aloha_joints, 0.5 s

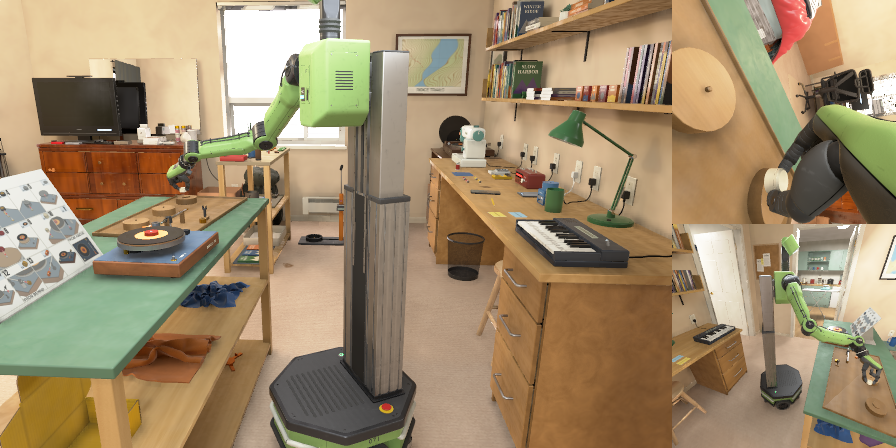R joints 11 46 64 -55 19, 434 -668 91, -30 -50 -81, 85 -53 1, 11, tips 15 29 124, 16 65 125, 6 44 63, -10 42 56. Torso joints 799. Base. Camera 626 1344 475, -39 -88 -27, -91 41 0
[0.186, 0.809, 1.110, -0.966, 0.328, 0.11, 0.015, 0.029, 0.124, 0.016, 0.065, 0.125, 0.006, 0.044, 0.063, -0.010, 0.042, 0.056, 0.799, 0.000, 0.000, 0.000]

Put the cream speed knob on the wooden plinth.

[0.184, 0.808, 1.330, -1.204, 0.299, 0.00, 0.016, 0.038, 0.121, 0.017, 0.055, 0.122, 0.006, 0.044, 0.063, -0.010, 0.041, 0.056, 0.799, 0.000, 0.000, 0.000]
